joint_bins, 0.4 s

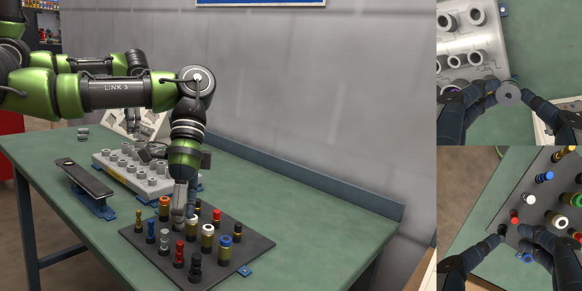R joints -1 5 90 -39 -105 -79, 478 -282 121, 0 0 -100, 30 96 0, 23, tips 0 -20 145, 12 19 146, -12 19 146. L joints 11 -11 106 -40 -98 -88, 370 345 115, 1 -1 -100, -29 96 -1, 25, tips 0 22 145, 12 -20 146, -12 -20 146. Torso joints 837. Base. Camera 400 -798 440, 24 92 -32, 97 -23 9

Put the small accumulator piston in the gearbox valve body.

128 128 129 128 128 128 46 128 128 128 128 128 128 128 128 128 117 138 117 131 120 137 20 128 128 128 128 128 128 128 128 128 128 128 128 128
